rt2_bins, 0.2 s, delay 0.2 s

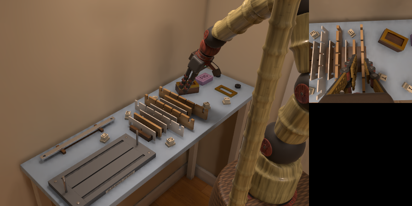R 549 13 132, 37 14 -92, 36 -93 0, 18. Camera -440 662 834, 74 -37 -56, -44 -90 2

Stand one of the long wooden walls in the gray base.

0 134 128 111 129 127 127 220
